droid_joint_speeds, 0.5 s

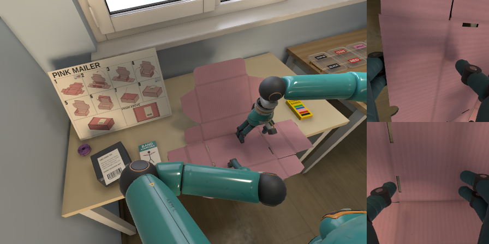R joints 94 44 -67 96 77 -89 -19, 506 -64 42, 1 2 -100, -1 100 2, 85, tips 0 -52 145, 12 50 147, -12 50 147. L joints 89 43 -88 136 33 -98 -66, 382 68 5, 48 0 -88, 88 1 48, 74, tips 0 46 146, 12 -45 147, -12 -45 147. Torso joints 383. Base. Camera 180 266 657, 61 -12 -78, -28 -96 -8

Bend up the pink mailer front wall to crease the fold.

[-0.05, -0.07, -0.09, -0.10, -0.08, 0.10, -0.01, 0.32, 0.000, 0.000, 0.000, 0.000, 0.000, 0.000, 0.000, 0.000, 0.000, 0.01, 0.02, 0.01, -0.02, 0.02, 0.03, -0.03, 0.41, 0.000, 0.000, 0.000, 0.000, 0.000, 0.000, 0.000, 0.000, 0.000, 0.000, 0.000, 0.000, 0.000]
